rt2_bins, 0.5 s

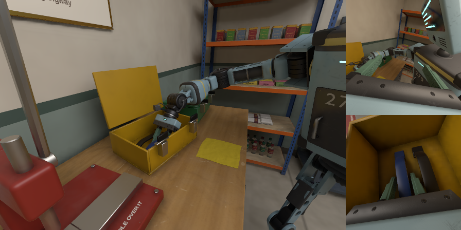R 623 -352 27, 56 35 -75, 53 -85 0, 38. L 349 85 474, -41 -91 -7, -91 42 -5, 110. Camera 748 196 390, -31 -87 -38, -94 34 -2

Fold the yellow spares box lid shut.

0 130 126 196 130 128 121 166 128 128 128 128 128 128 0
